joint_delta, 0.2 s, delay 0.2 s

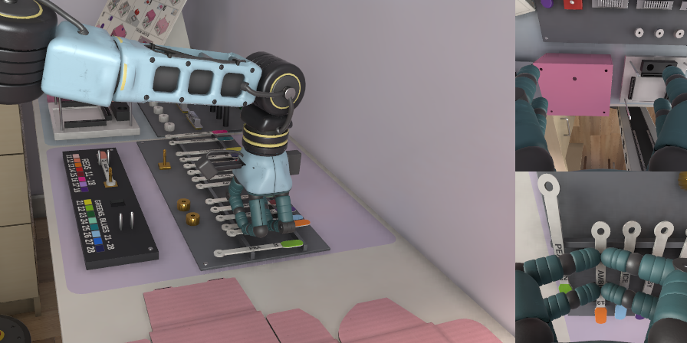R joints 60 54 -68 66 76 -81 -81, 535 -425 793, 0 0 -100, 0 100 0, 0, tips 19 -8 109, 19 8 109, -19 8 109, -19 -8 108. L joints 106 51 -94 94 -79 97 -47, 499 246 1023, 0 0 -100, 0 -100 0, 112, tips 19 66 131, 19 -66 131, -19 -66 131, -19 66 131. Torso joints 662. Base. Camera 243 -1046 1216, 38 82 -43, 92 -38 8

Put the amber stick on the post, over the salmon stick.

R483581496756501470426500t500503498i500496497m500496497r500504497 L500501500501500500500500 B500500500
